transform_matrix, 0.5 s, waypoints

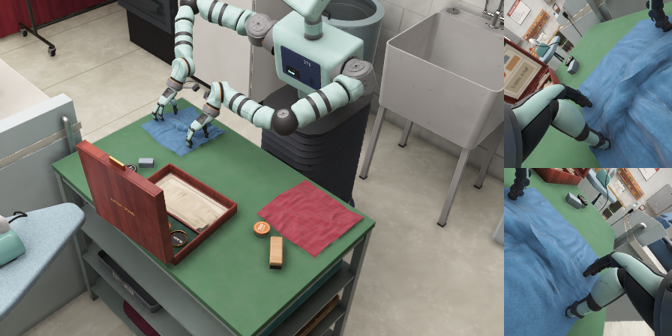R 484 -348 812, 2 0 -100, 100 -6 2, 61, tips 12 -2 105, 17 63 105, 3 81 105. L 496 -155 812, 1 0 -100, -100 5 -1, 64, tips 12 2 105, 18 -67 105, 4 -81 105. Base. Camera 1519 1047 2100, -55 -50 -67, -70 72 4
right matrix: 0.056 0.998 0.015 0.484 0.998 -0.056 -0.002 -0.348 -0.001 0.015 -1.000 0.812; gripper: 0.061; thumb: 0.012 -0.002 0.105; index: 0.017 0.063 0.105; middle: 0.003 0.081 0.105
left matrix: -0.051 -0.999 0.012 0.496 -0.999 0.051 0.002 -0.155 -0.003 -0.012 -1.000 0.812; gripper: 0.064; thumb: 0.012 0.002 0.105; index: 0.018 -0.067 0.105; middle: 0.004 -0.081 0.105
base: 0.000 0.000 0.000

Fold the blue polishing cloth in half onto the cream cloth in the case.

right matrix: 0.051 0.999 0.012 0.486 0.999 -0.051 0.001 -0.349 0.001 0.012 -1.000 0.804; gripper: 0.000; thumb: 0.016 0.050 0.092; index: 0.017 0.032 0.097; middle: 0.004 0.052 0.102
left matrix: -0.052 -0.999 -0.003 0.496 -0.999 0.052 0.003 -0.155 -0.002 0.003 -1.000 0.804; gripper: 0.000; thumb: 0.017 -0.054 0.089; index: 0.017 -0.031 0.096; middle: 0.004 -0.049 0.101
